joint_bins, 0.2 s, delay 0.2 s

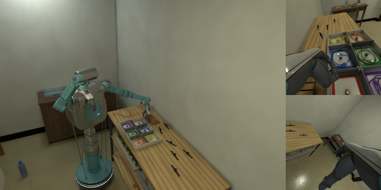R joints 115 31 -50 71 66 -115 30, 505 -257 639, 0 0 -100, 100 0 0, 96, tips 15 -12 123, 21 106 124, 4 106 125. L joints 5 57 7 74 84 -75 -10, 380 496 113, -26 -44 -86, -96 3 28, 0, tips 18 -38 106, 19 -51 108, 6 -44 65. Torso joints 445. Base. Camera 1649 -932 1406, -60 66 -46, 73 68 3

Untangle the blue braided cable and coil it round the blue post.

128 128 128 129 128 128 129 255 128 128 128 128 128 128 128 128 128 157 103 125 92 140 128 66 0 128 128 128 128 128 128 128 128 128 128 128 128 128
